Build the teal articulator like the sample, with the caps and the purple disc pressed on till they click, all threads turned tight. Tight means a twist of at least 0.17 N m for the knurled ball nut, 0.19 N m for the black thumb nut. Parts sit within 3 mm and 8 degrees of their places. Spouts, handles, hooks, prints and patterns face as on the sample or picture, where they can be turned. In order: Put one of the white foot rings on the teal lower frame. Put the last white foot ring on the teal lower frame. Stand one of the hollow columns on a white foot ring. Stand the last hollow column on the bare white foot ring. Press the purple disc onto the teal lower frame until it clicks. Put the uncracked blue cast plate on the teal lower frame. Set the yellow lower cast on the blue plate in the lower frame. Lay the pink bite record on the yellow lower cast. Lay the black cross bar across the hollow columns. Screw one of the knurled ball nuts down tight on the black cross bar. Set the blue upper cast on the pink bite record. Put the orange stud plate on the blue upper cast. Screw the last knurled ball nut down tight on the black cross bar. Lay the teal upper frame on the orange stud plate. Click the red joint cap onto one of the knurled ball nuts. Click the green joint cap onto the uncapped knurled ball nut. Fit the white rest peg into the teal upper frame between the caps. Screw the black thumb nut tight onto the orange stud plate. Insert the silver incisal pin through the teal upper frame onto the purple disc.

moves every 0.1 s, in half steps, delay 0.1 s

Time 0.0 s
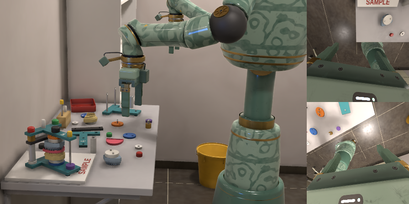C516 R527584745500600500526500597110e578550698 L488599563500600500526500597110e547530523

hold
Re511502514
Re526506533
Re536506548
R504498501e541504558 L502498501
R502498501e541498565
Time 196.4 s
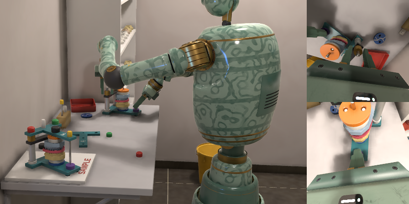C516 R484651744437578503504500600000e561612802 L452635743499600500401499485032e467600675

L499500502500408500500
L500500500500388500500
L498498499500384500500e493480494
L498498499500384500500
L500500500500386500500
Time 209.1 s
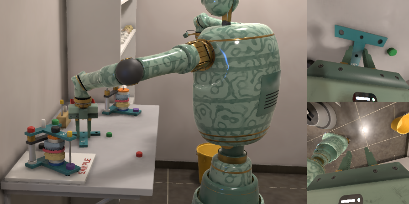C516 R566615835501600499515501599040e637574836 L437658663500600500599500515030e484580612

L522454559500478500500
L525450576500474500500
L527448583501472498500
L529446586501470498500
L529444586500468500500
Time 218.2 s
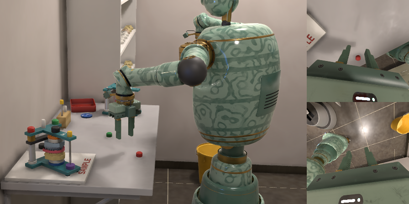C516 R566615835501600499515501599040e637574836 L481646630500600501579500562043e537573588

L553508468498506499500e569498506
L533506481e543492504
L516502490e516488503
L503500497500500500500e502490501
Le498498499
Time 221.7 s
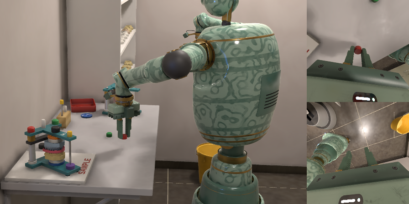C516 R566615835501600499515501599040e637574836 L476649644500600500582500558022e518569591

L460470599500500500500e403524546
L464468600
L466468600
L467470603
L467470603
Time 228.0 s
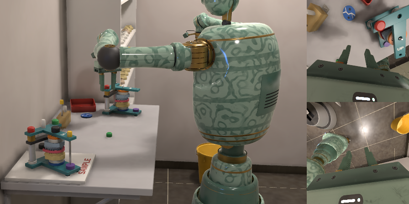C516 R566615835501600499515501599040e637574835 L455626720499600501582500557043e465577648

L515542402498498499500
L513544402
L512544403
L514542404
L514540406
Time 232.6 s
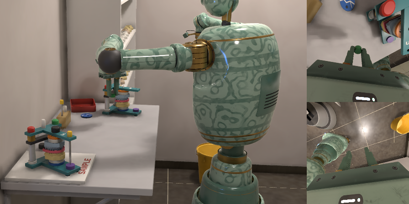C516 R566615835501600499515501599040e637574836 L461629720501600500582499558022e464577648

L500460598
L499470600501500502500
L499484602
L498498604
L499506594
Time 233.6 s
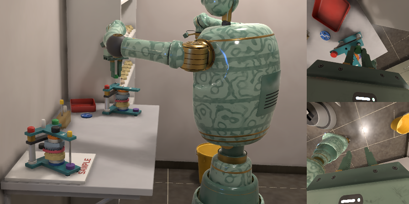C516 R566615835501600499515501599040e637574836 L460620766500600500581500558022e468572695

hold
hold
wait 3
L501512498
L501522498
L501522498
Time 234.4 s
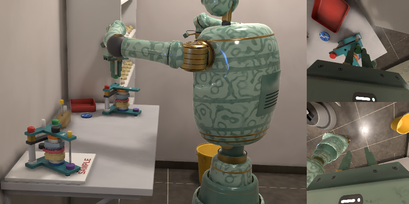C516 R566615835501600499515501599040e637574836 L460621767500600501581500558022e468573695

L501516498
L501512498
L500510500
hold
hold
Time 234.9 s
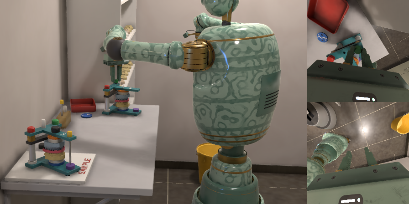C516 R566615835501600499515501599040e637574836 L460626767500600501581500558022e468576695

hold
L502504499
L501510498
L501512498
L501514498
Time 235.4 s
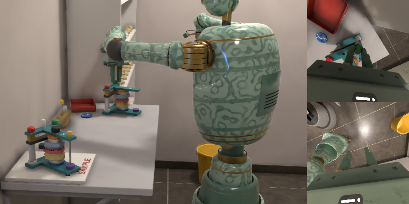C516 R566615835501600499515501599040e637574836 L460627767500600501581500558022e468576695

L501518498
L500520500
L500522500
hold
hold
L501512498
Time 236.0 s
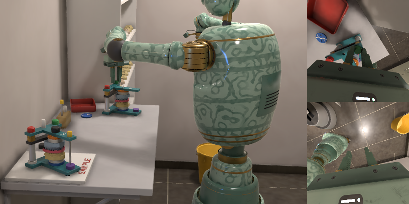C516 R566615834500600499515501599040e637574836 L460627767500600501581500558022e468577695

L501502498
L500500500
hold
hold
hold
L501500498500500500513
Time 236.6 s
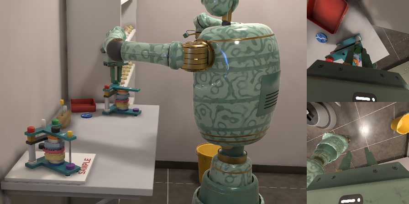C516 R566615835501600499515501599040e637574836 L460627767500600501581500558022e468576695

hold
hold
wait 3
L500480500
L497462495
L479464473500496500500
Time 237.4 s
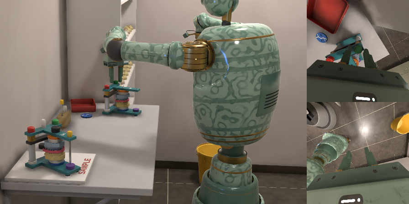C516 R566615835501600499515501599040e637574836 L460626767500600501581500558035e468575694

L457476449500492500500
L439488432498492499500
L434494422498490499500
L432498419500490500500
L432500421500490500500
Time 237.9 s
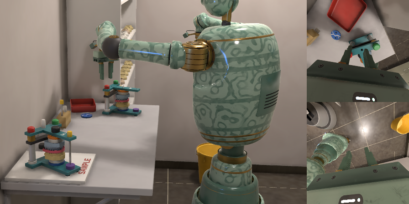C516 R566615835501600499515501599040e637574836 L448620753500600500578500563035e464572683

L431510423500490500500
L433520424499490502500
L435528424499490502500
L435530424500490500500
L435530424498490499500
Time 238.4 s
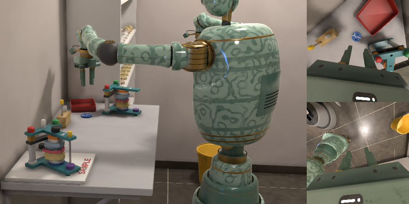C516 R566615835501600499515501599040e637574836 L430624732500600501571500570035e462575667

L436530427498490499500
L442526435499490502500
L452522444501492502500
L466516459
L478508475500496500500
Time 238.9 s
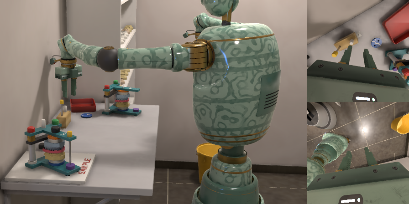C516 R566615835501600499515501599040e637574836 L413632713500600500565500576035e463580660

L491502489
L499500498
hold
hold
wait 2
L501498502
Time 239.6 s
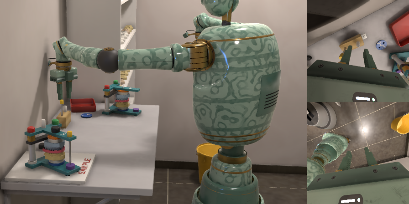C516 R566615835501600499515501599040e637574836 L410633710500600500563500577035e463580660

hold
hold
hold
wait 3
L502518499
L502536499
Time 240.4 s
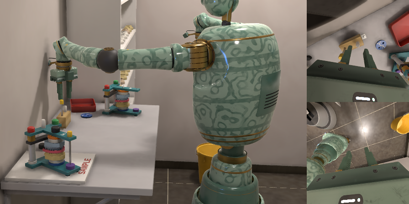C516 R566615835501600499515501599040e637574836 L410633710500600500563500577035e463580660

L501544498
L501540498
L502532501
L500526500
L500514500
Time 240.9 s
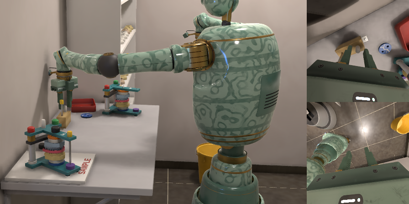C516 R566615835501600499515501599040e637574836 L411644710500600500563500577035e463585660

hold
hold
L501498498499500502465
hold
hold
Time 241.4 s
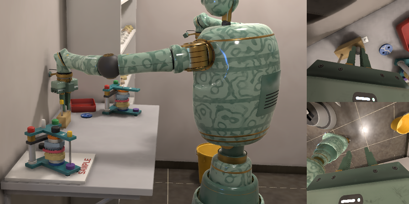C516 R566615835501600499515501599040e637574836 L410645710499600500564500577012e463586660

hold
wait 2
L502486499
L502474501
L505464506500502500500
L515458513500506500500
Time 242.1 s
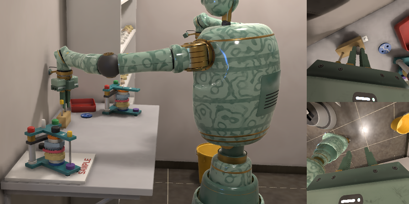C516 R566615835501600499515501599040e637574836 L411642710499600500564500577011e463585660

L536454534501512498500
L555454552501518498500
L566454564498522499500
L568454566498522499500
L568456566501522498500
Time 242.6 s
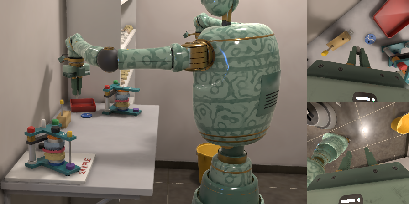C516 R566615835501600499515501599040e637574836 L423629722499600500574501567011e463580661

L568456564501522498500
L568454564500522500500
L568456566500522500500
L570466567501522498500
L570480567501522498500
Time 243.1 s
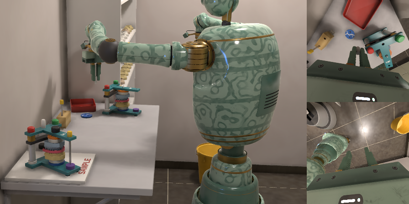C516 R566615835501600499515501599040e637574836 L442618741499600500587500550011e463574671

L563496561500520500500
L552508551500518500500
L537512536500512500500
L523510521502508501500
L510506507
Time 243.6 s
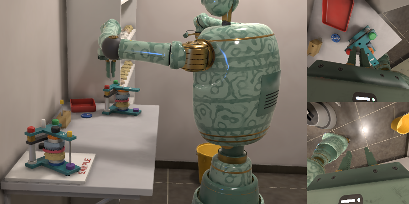C516 R566615835501600499515501599040e637574836 L456618755499600499593501536011e464572683

L504502501
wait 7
L501498498
hold
hold
hold
L501514498
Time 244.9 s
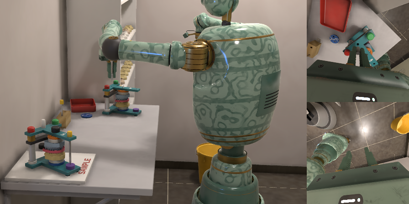C516 R566615835501600499515501599040e637574836 L456619755499600500594500535011e464573683

L499526496
L499526498501500498500
L500518500
L502514499500500500500
L502510499
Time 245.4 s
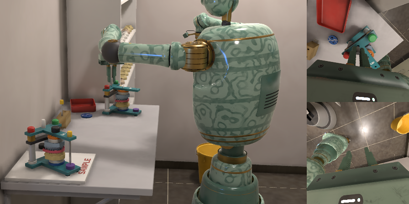C516 R566615835501600499515501599040e637574836 L456624755500600500594499535011e464576683

L501506498
hold
hold
L501510498
L501514498
L501518498
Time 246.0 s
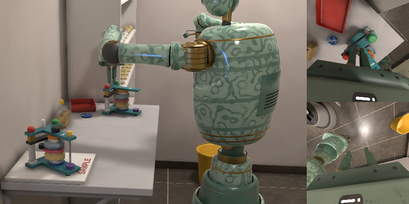C516 R566615835501600499515501599040e637574836 L456625755500600501594500535011e464577683

L501514498
L501514498
L501516498
hold
hold
L501520498
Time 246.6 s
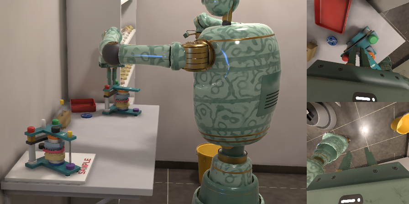C516 R566615835500600499515501599040e637574836 L456627755500600501594500535011e464578683

L501524498
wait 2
L501512498
L501502498
L501500498
hold
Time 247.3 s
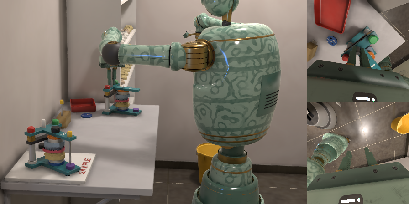C516 R566615835501600499515501599040e637574836 L456627755500600500594500535011e464578683

hold
hold
L501498498500500500514
hold
hold
L500500500
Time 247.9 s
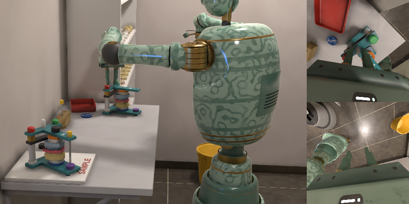C516 R566615835501600499515501599040e637574836 L456627755500600500594500535025e464578683

L500500500
hold
hold
L501480498
L499462496
L491454481500494500500
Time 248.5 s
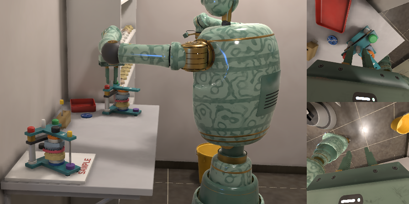C516 R566615835501600499515501599040e637574836 L456624754500600500594500535025e464577683

L483460459500490500522
L470480433500484500500
L462502411498478499500e493508421
L458514404498476499500
L458520404500476500500
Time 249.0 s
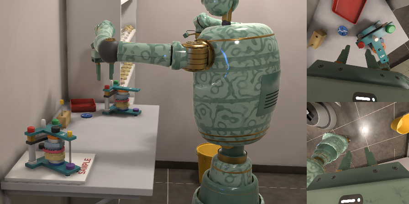C516 R566615835501600499515501599040e637574836 L449619738500600500588500548047e463573670

L460524404500476500500
L460526404500476500500
L460528404498476499500
L458526404498476499500
L457526406500476500500
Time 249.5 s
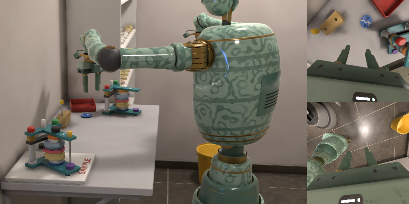C516 R566615835501600499515501599040e637574836 L437626712500600500575500567047e465577647

L457526406500476500500
L460528404500476500500
L459526406500476500500
L457526406500476500500
L459526406498476499500
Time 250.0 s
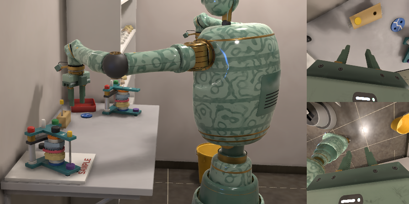C516 R566615835501600499515501599040e637574836 L426633686500600501557499582047e471579631

L460526404498478501500
L458526404499478502500
L457526406499476502500
L459526406500476500500
L459526406500476500500
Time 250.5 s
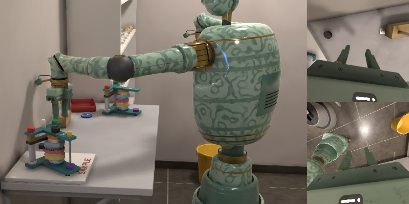C516 R566615835501600499515501599040e637574836 L414641660500600500538500593047e475580623

L461526409499476502500
L463524420499480502500
L470520433499484502500
L477514451499488502500
L484508468500492500500
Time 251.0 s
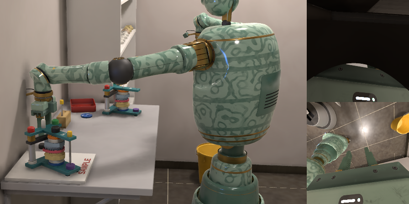C516 R566615835501600499515501599040e637574836 L405647638500600500520499598047e475582624

L492502485498496499500
hold
L501500502499500502500
hold
hold
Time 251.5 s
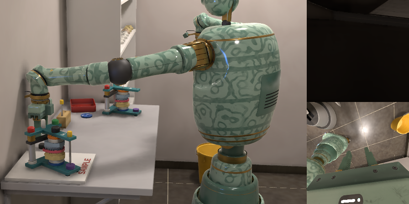C516 R566615835501600499515501599040e637574836 L403648635500600500517500599047e474583625

hold
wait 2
L501514498
L500528500
L500536500
L502536501
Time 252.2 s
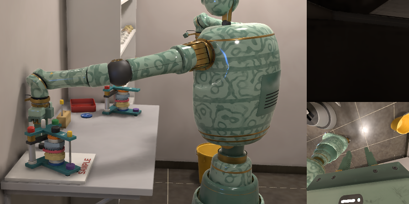C516 R566615835501600499515501599040e637574836 L403652635500600500517500599047e474584626

L502528499
L500520500
hold
L500502500
hold
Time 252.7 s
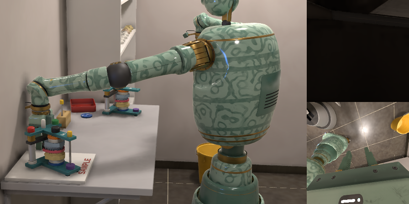C516 R566615835501600499515501599040e637574836 L403658635500600500517500599047e473587628

L501500498500498500460
L500500500500498500460
L502498501500500500460
L502498501500502500490
L500498500500500500490
L500500500500500500490
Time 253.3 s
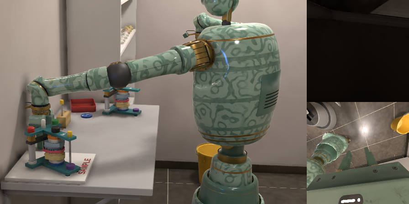C516 R566615835501600499515501599040e637574836 L403658635500600500517500599026e473587628

hold
hold
hold
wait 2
L505486506
L511474518
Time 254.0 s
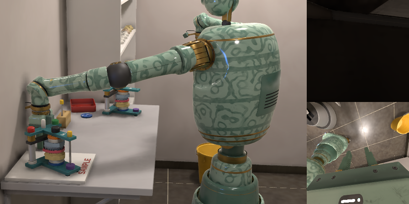C516 R566615835501600499515501599040e637574836 L403658635500600500517500599026e473587628

L527470543500498500500
L542472569
L552470584501496498500
L556468592
L557468596502498499500e502484494
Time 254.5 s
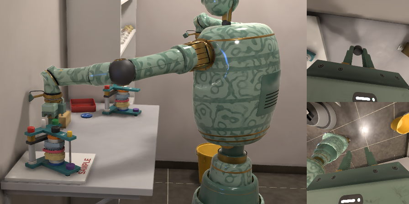C516 R566615835501600499515501599040e637574836 L413650651500600499515501599026e477583621

L557468596501496498500
L557468596501496498500
L557468596501498498500
L557468594501498498500
L557466596501496498500
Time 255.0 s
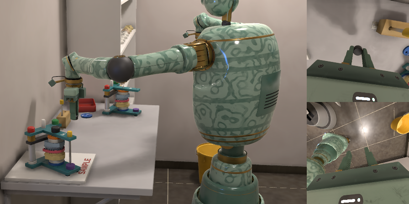C516 R566615835501600499515501599040e637574836 L428642677500600500512500599026e476580622

L557466596
L555468594500498500500
L555468594500496500500
L555468594
L555468594e474482565
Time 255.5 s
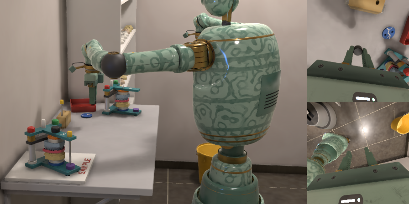C516 R566615835501600499515501599040e637574836 L443633704500600499509501600026e469580634

L555468594502498501500
L555466594502496501500
L555468594501496498500
L555470594501496498500
L556472592
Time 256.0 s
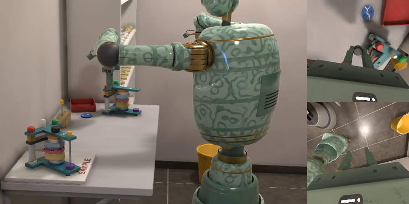C516 R566615835501600499515501599040e637574836 L458624730500600500506500600026e463574655

L552476584502498501500
L543478573502498501500
L530484553500498500500
L519490533
L511496514
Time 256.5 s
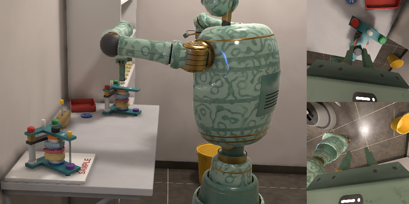C516 R566615835501600499515501599040e637574836 L469619749500600499504501600026e463568676

L503498503
hold
hold
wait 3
L500514500
L500526500
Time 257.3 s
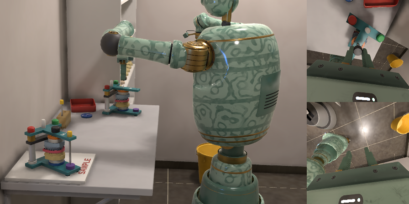C516 R566615835501600499515501599040e637575836 L470619750500600500504500600026e464568678

L500530500
L500526500
L502518499
L502512499
L500510500
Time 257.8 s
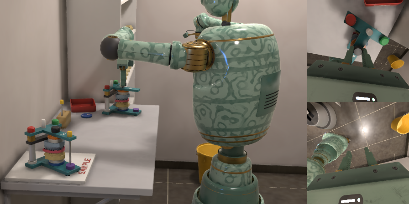C516 R566615835501600499515501599040e637575836 L470626750500600500504500600026e463572679

L500508500
L501506498
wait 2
L500508500500500500500
L500512500500508500500e501518504
L501512502500548500500
